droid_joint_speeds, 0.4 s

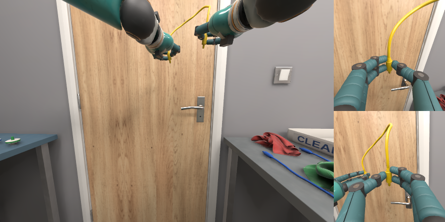R joints 123 53 -106 112 -7 -61 -140, 616 -8 426, 91 37 19, 39 -92 -6, 7, tips 0 -14 144, 12 8 146, -12 11 145. L joints 124 59 -108 106 11 -62 -152, 673 132 402, 100 -5 2, -5 -100 4, 7, tips 0 12 144, 12 -11 146, -12 -12 147. Torso joints 477. Base. Camera 198 22 240, 96 24 -14, 24 -97 0

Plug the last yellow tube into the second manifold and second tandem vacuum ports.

[-0.02, -0.04, -0.01, -0.04, -0.09, 0.00, -0.01, 1.00, 0.000, 0.000, 0.000, 0.000, 0.000, 0.000, 0.000, 0.000, 0.000, 0.01, 0.01, 0.00, -0.02, 0.02, 0.01, -0.02, 1.00, 0.000, 0.000, 0.000, 0.000, 0.000, 0.000, 0.000, 0.000, 0.000, -0.001, 0.000, 0.000, 0.000]
